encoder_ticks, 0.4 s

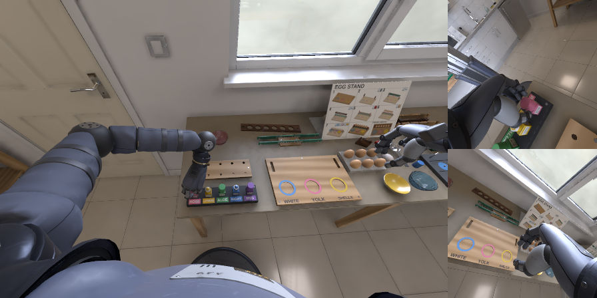R joints 81 93 -74 128 73 -65 39, 439 -381 1142, 0 0 -100, 100 0 0, 29, tips 15 25 124, 23 69 125, 6 69 125, -10 40 66, -22 39 59. L joints 67 32 -100 92 95 -96 -134, 379 178 875, 0 2 -100, 96 -28 0, 33, tips 15 -23 124, 24 -70 126, 6 -70 125, -10 -41 58, -22 -41 53. Torso joints 800. Base. Head 9 53. Camera 124 11 1504, 60 9 -79, 15 -99 0
2975,3112,1203,3503,2877,1305,2489,29,15,25,124,23,69,125,6,69,125,-10,40,66,-22,39,59,2816,2412,907,3090,3133,959,518,33,15,-23,124,24,-70,126,6,-70,125,-10,-41,58,-22,-41,53,800,0,0,2048,2149,2647

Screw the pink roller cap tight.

2975,3112,1203,3504,2877,1305,2489,29,15,25,124,23,69,125,6,69,125,-10,40,66,-21,39,59,2752,2561,996,3118,3253,1191,886,33,15,-22,124,24,-71,126,7,-71,125,-10,-40,64,-22,-40,58,800,0,0,2048,2149,2647
